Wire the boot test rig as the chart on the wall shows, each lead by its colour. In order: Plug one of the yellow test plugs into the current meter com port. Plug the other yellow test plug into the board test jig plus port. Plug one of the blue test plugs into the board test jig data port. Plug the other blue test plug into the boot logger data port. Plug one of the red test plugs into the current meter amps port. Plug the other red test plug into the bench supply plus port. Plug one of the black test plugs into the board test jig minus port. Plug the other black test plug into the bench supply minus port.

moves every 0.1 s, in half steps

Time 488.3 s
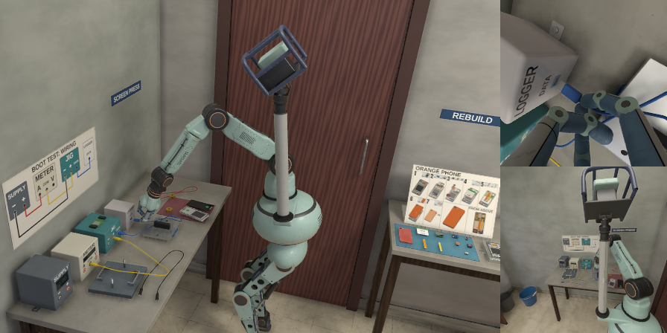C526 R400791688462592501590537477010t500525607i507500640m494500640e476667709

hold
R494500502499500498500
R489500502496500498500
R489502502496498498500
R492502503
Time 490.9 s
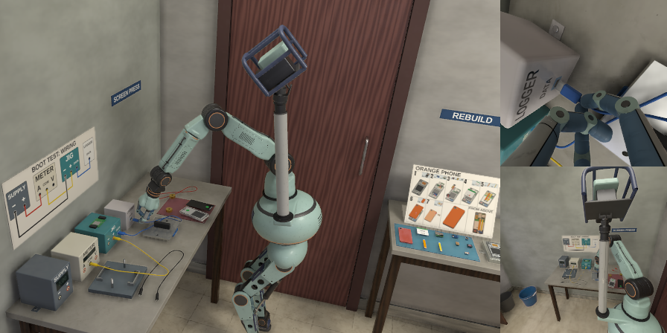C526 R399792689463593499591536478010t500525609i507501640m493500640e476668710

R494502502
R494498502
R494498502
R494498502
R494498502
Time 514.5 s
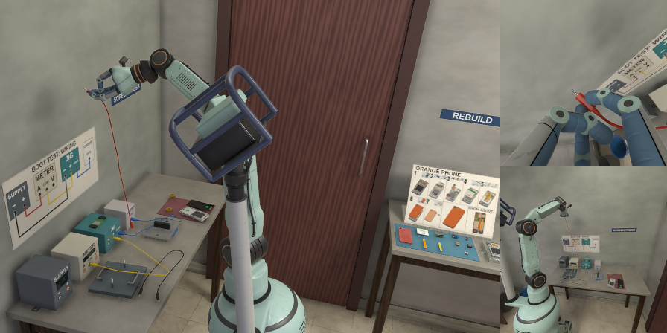C526 R383616600409542494542591502016t500525606i512504644m491502642e501628557

B500533500
B500532500
B500531500
B500530500
B500529500
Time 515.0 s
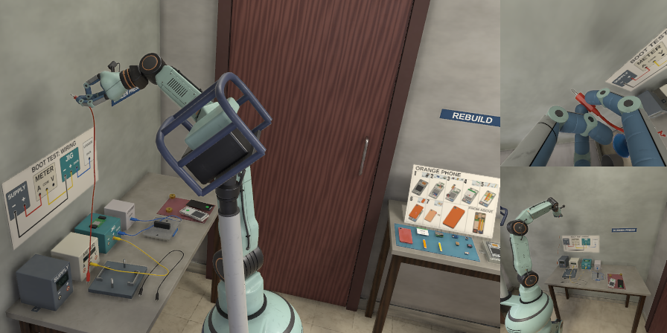C526 R379616583409542494542591502016t500525606i512504644m491502642e497628540

B500528500
B500527500
B500525500
B500524500
B500523500
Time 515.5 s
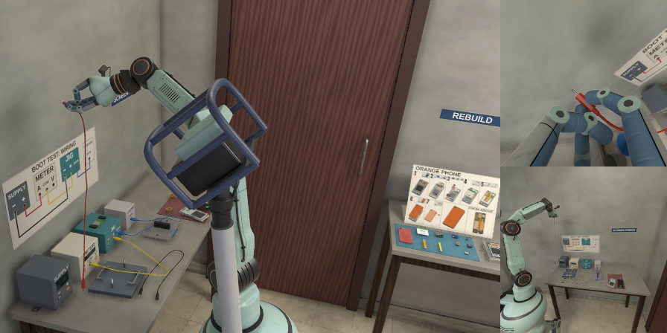C526 R376616569409542494542591502016t500525606i512504644m491502642e494628525

B499522500
B499520500
B500519500
B500518500
B500516500
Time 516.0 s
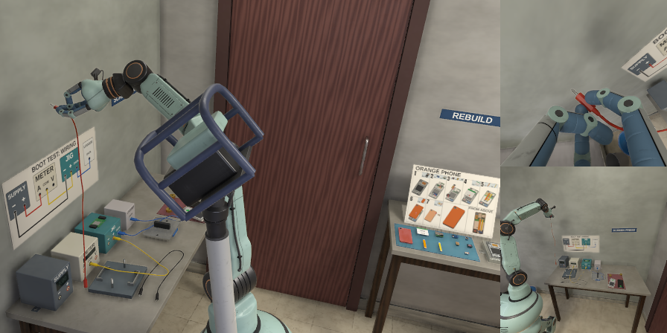C526 R374616559409542494542591502016t500525606i512504644m491502642e492628514

B500514500
B500513500
B500512500
B500510500
B500509500
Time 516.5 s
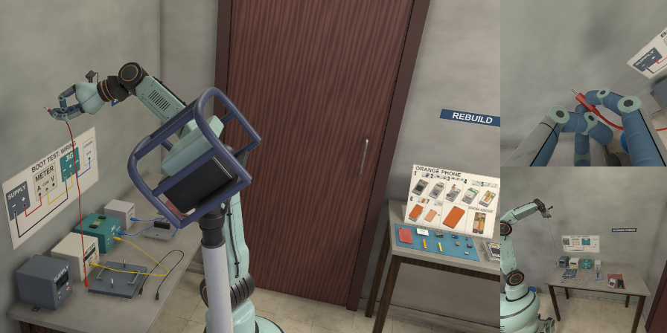C526 R373616552409542494542591502016t500525606i512504644m491502642e491628508

B500507500
B500505500
B500504500
hold
hold
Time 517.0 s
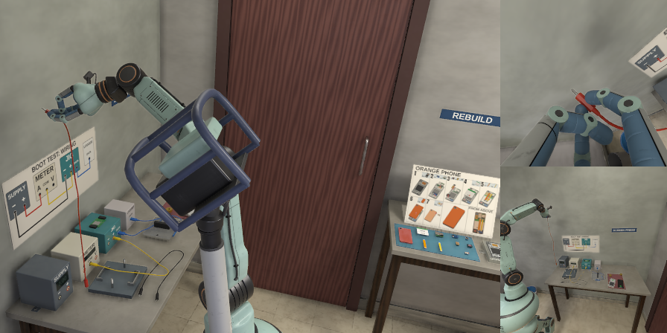C526 R372616550409542494542591502016t500525606i512504644m491502642e490628505

hold
hold
hold
R500502500
R499514506501500497500
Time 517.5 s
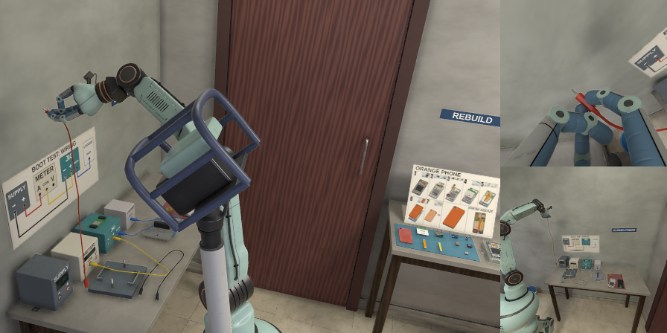C526 R372616550410542494542591502016t500525606i512504644m491502642e490628505

R497530514501500494500
R493556525500500490500
R490582531500500486500
R489604527502500482500
R492616520503500479500
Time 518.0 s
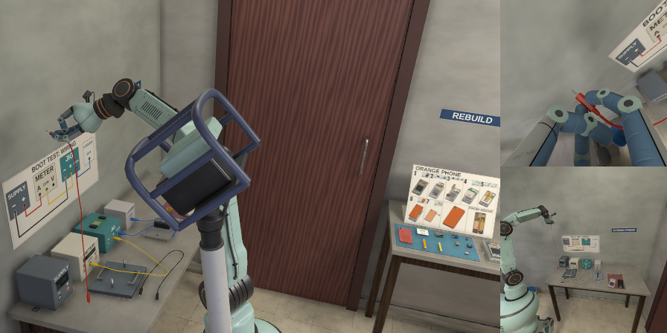C526 R370638557416553495553585503016t500525606i512504644m491502642e488628507

R507618507501502473500
R525614497502502467500
R548604489502504464500
R565596485502504464500
R575590482502504467500
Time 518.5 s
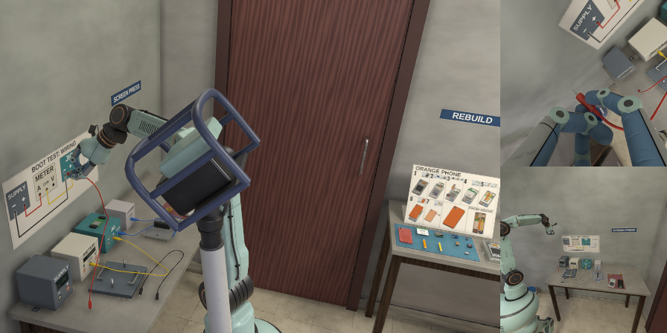C526 R382668555435576498576565503016t500525606i512504644m491502642e491628504

R580588479500504468500
R581588476501504473500
R579586477500504478500
R577590481499504481500
R573594489500504483500
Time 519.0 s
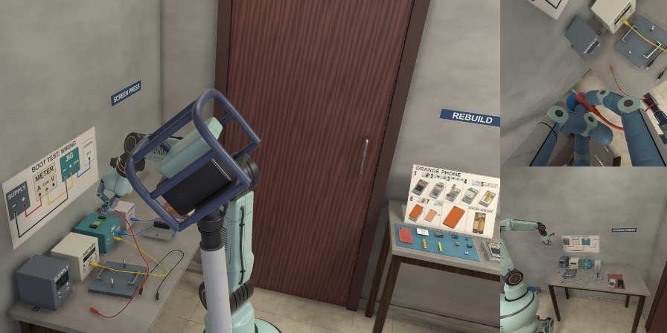C526 R405693549452588500588548499016t500525606i512504644m491502642e501627496

R563602503500502486500
R548608518500502490500
R529610536
R512610550
R496606558500502500500
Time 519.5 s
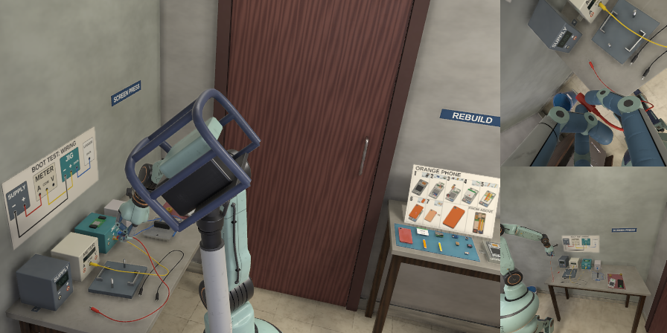C526 R414723558457590500590543498016t500525606i512504644m491502642e496627499

R482604563499504503500
R468600563501506504500
R459596564502508506500
R455594565503508508500
R450592566502510511500
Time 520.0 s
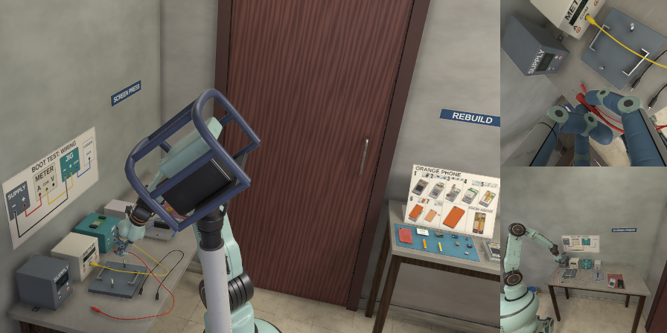C526 R404751575453588503588548493016t500525606i512504644m491502642e475634522

R448590565502510511500
R445590564502510511500
R443592561503512512500
R441592555503512512500
R441588545504508509500
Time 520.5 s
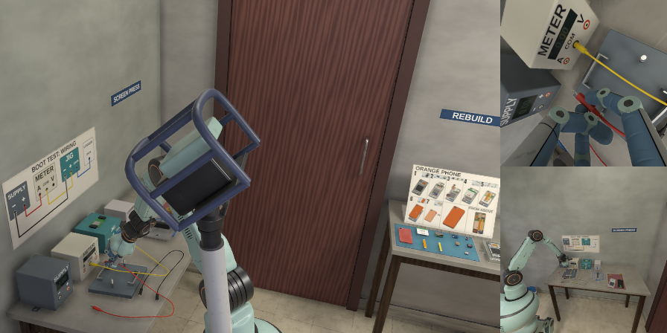C526 R389777591446583509582555485016t500525606i512504644m491502642e456651544

R445578533503506508500
R458556519
R471534508
R485512503
R494502502
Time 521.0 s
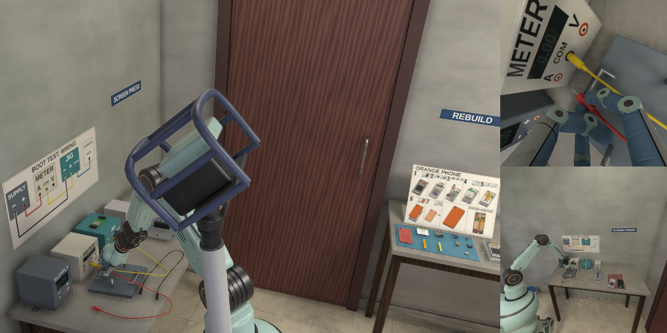C526 R382788595444582511581557484016t500525606i512504644m491502642e447664552

hold
hold
hold
hold
R484504499
R471508496
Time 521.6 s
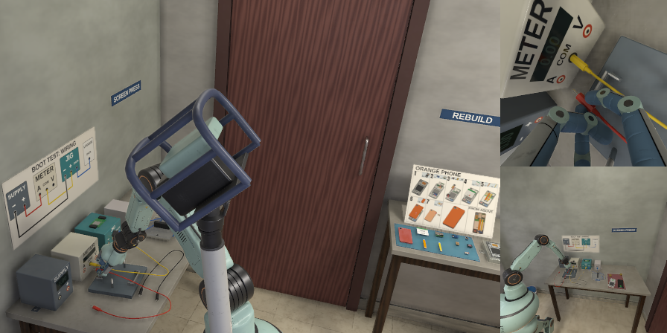C526 R379789595444582511580557484016t500525606i512504644m491502642e446664552

R468512495
R470510499501502502500
R476506500
R482504502
R488502503
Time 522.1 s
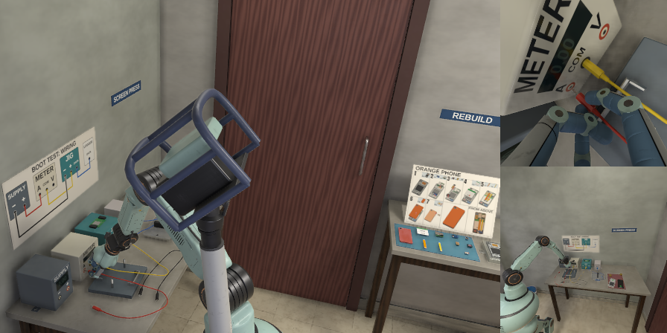C526 R373791595443582512580558484016t500525606i512504644m491502642e443668551

R488502503
R488500503
R489500502
hold
R496500501
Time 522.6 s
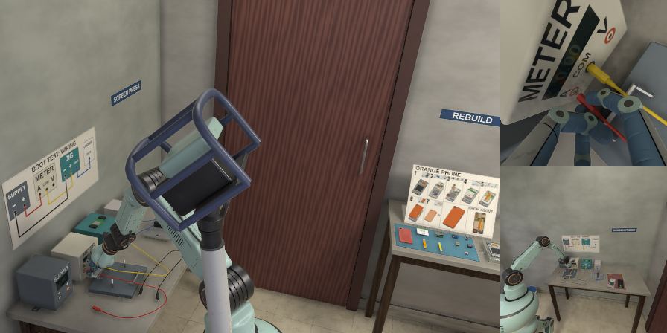C526 R371791595443582512580558484016t500525606i512505644m491502642e442669551

hold
hold
R493500500500502500500
R487502502
R487502502
R487500502
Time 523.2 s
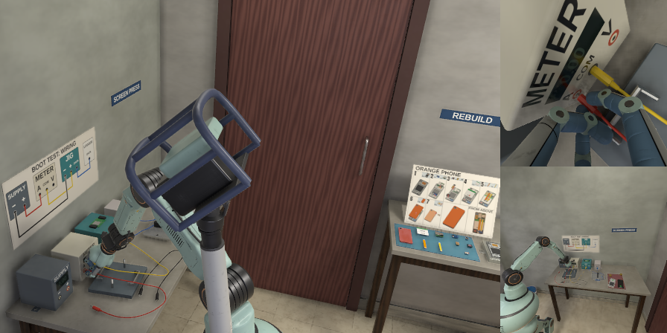C526 R369791595444582512580558483016t500525606i512506644m491504642e441670551

R485500503
R483502504
hold
hold
R496504501
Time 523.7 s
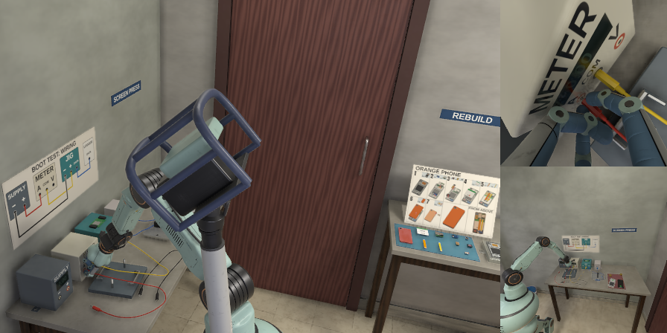C526 R367791596444582512580558483016t500525606i512506643m491504642e440670551

R497504499
hold
hold
hold
Rt500500502i506503499m494503499
Rt500500499
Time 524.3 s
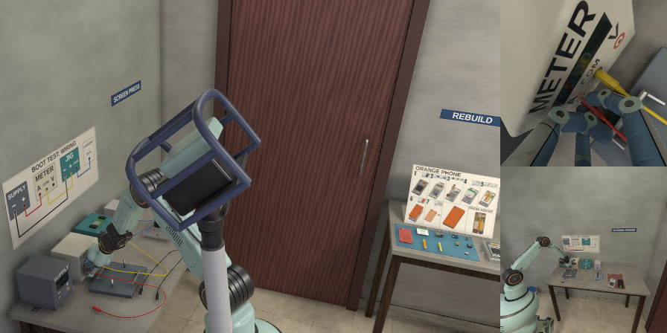C526 R367791596443582512580558483016t500525607i512505643m491504642e440670551

Ri506503499
Rt500500499i506504499m494504499
Ri505504499m493504500
R501500502t500499498i506505499
Rt500499499i508506501
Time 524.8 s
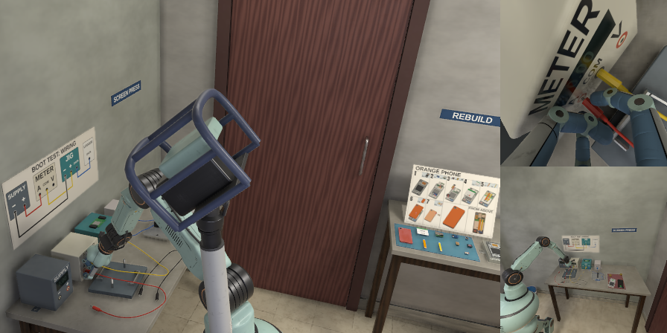C526 R367791595443582512580558483027t500525606i517509640m481509641e440671551

Rt500499501i512506504m499501501
Rt500499502i512503504
Rt500499503i511499504
Rt500499503i510496503
Rt500499505i508494503
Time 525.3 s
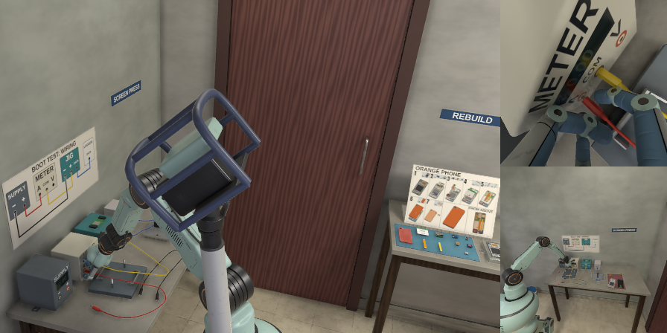C526 R367791595443581512580558483032t500525607i521512642m480510641e440670551

R501502504500500500500t500500506i507492502
R504502502499500503500t500501507i507492502
R510504500500498507500t500501504i506493501
R519504499501498509500t500501500i504496501
R526502499503498508500t500500497i503501499
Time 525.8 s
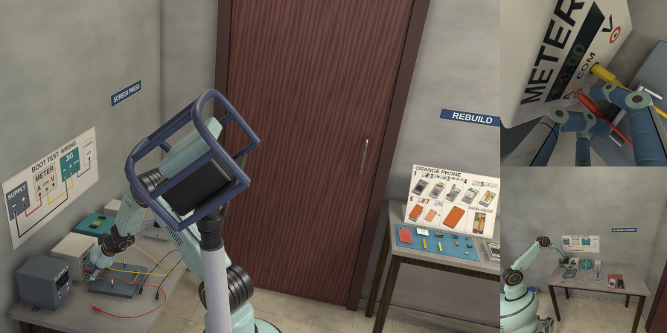C526 R369791595440579513577561482031t500525614i523503643m480510641e441670552

R524502500502498506500i501510499
R519502499502500506500i500513499
R512502499501500504500i497508502m501500502
Ri493506502
Ri489506501m501500502
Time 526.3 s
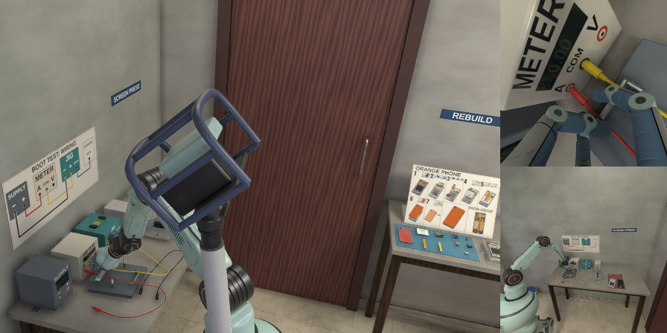C526 R374791595437576514574565484031t500525611i521508643m480510643e443669553

Ri489506501
Ri490506501
Ri493500501m506497501
Ri494497500
Ri494496500m506497501
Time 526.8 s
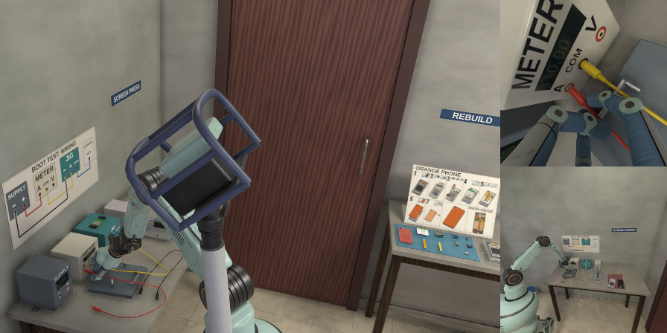C526 R374791595437576514575565484021t500525611i510507644m484508645e443669553

Ri495495500m507497500
Ri495496500m508496499
R499500498i494496500m508496498
Ri493495498m509496497
Ri490495495m510496496
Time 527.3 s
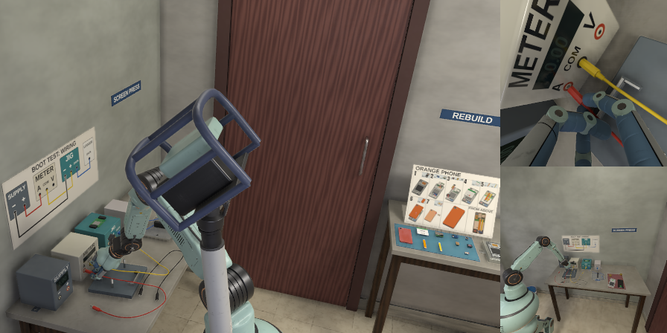C526 R374791595437576514575565484014t500525611i507503646m489505646e443669553

Rt500501499i487494492
Rt500500497i486495492
Ri486496492
Rt500500497i485497491
hold
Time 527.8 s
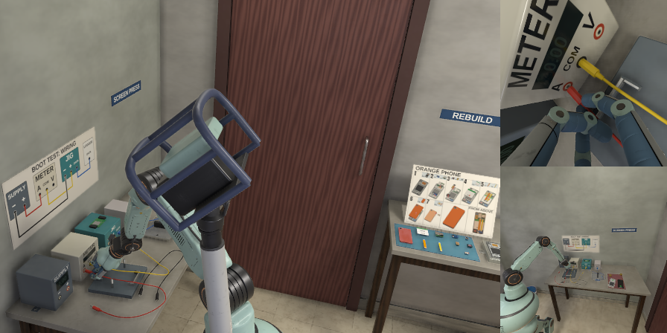C526 R374791595437576514575565483013t500525608i506502645m489504646e443669553

R494500499
R492502498
R487502499497500499500
R483502500
R481502501500498500500t500500502i495497496
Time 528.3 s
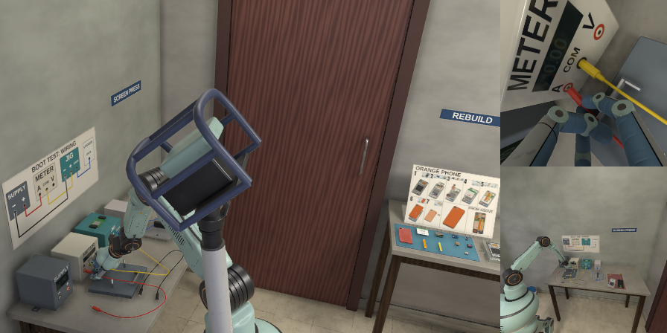C526 R374792595437577513575564482014t500525607i505504644m488505647e443669553

R478502500i492494494
R474502501t500500499i489491491
R472502502i490490492
R471502503i492489493
R466502504i494487495
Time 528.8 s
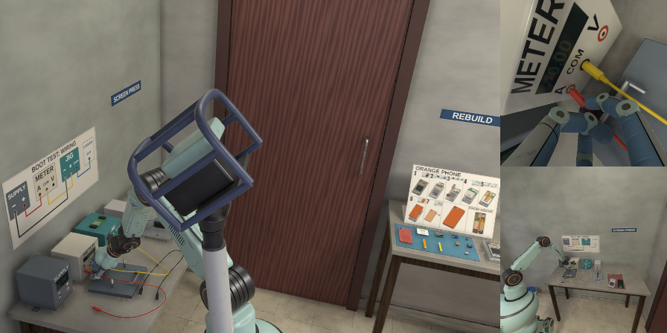C526 R373791595438577513576563483017t500525607i506507643m489509647e442670553

R463502503
R460504505
R458504507
R477506501t500500502i488502498
R491498497t500500503
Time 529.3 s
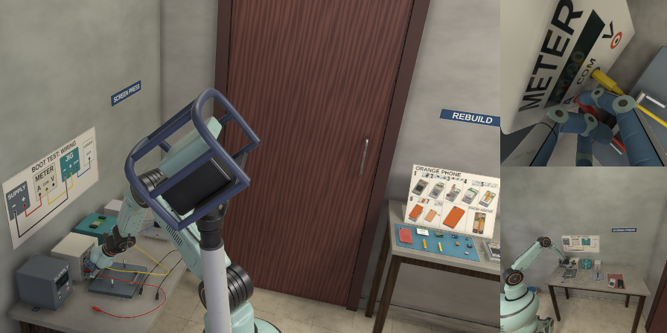C526 R368791596438577513575564483017t500525607i509497642m489508647e441671553

R495500496t500500502i488506500
R499502496t500500499
R504504495t500500497i485504496
R505504494i483502493
R508502494i482502492
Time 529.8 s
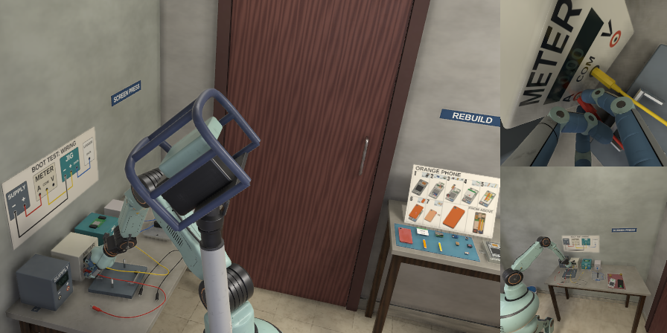C526 R369791596437577513575564483017t500525607i511499646m488505647e441671553

R508502494m511498495
hold
hold
Rt500500502i504503499m494504500
Rt500500503i506503500
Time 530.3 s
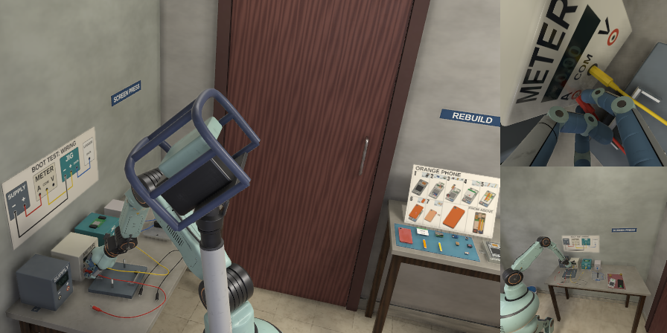C526 R369792595437577513575564483019t500525607i512499645m486505647e441670553

Rm494504499
Rt500500499i506504499m493503500
Ri505504499m497501500
Ri505507501m499501501
Ri502506502m502501500
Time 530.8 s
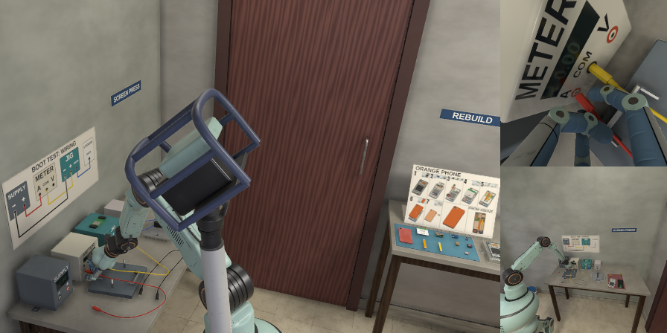C526 R370792595437577512575564483029t500525607i519506645m480509647e442670553

Ri500506502
Ri499506502m501501500
Rt500500501i499503501
Rt500500502i499500500
Rt500500502
Rt500500502
Rt500500503
Rt500500502
R501500502
hold
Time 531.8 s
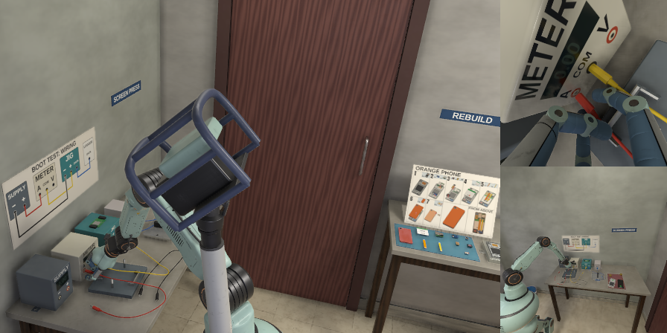C526 R370792595437577513575564483029t500526611i518511647m481510647e442670553

hold
hold
R511500498502500499500
R521498495
R521498495
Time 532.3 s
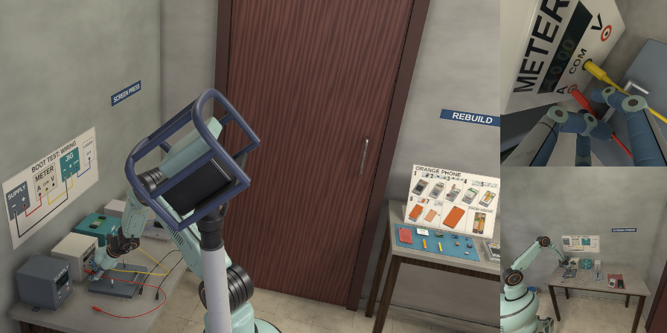C526 R373791595437577513575564484028t500526611i518508646m481510647e442669552

R519500496i500502500
Ri500507501
R503502498500500500500i501511501
Ri502514502
Ri503515502
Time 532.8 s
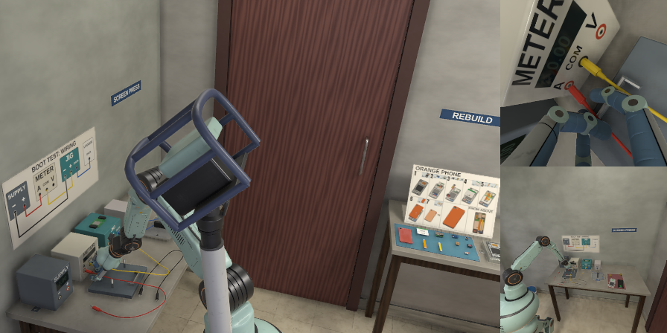C526 R374791594437577514575564485028t500526611i518508646m481510647e443668552

Ri500509502m507497500
Ri492500501m509496498
Ri491498499m510495498
R502504499m510494496
Ri494500499m510494496
